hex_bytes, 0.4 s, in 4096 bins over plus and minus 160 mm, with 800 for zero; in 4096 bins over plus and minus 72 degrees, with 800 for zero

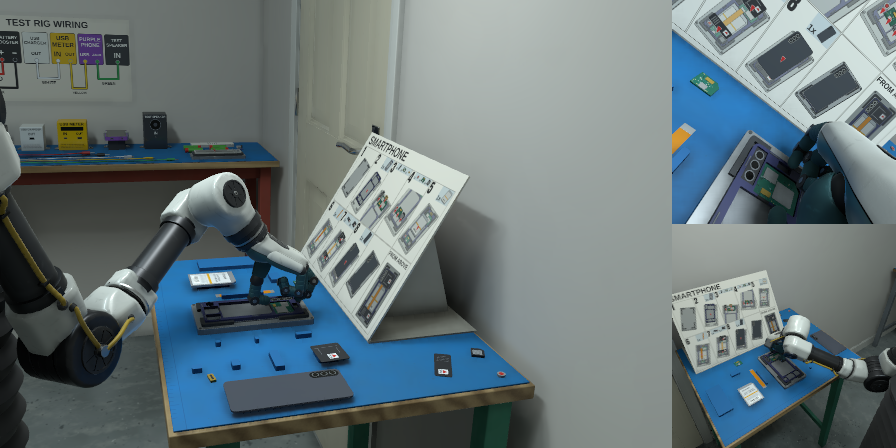R -72 460 1054, 1 100 0, 95 -1 31, 25, tips 16 19 107, 16 75 107, 6 43 74, -10 40 64, -22 40 58. Base. Camera 480, 1 28 96, 100 -4 0

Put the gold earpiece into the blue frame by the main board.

8007CF7A9800800800BB08008008008008008008008008008007FF80C8097F0810800800800
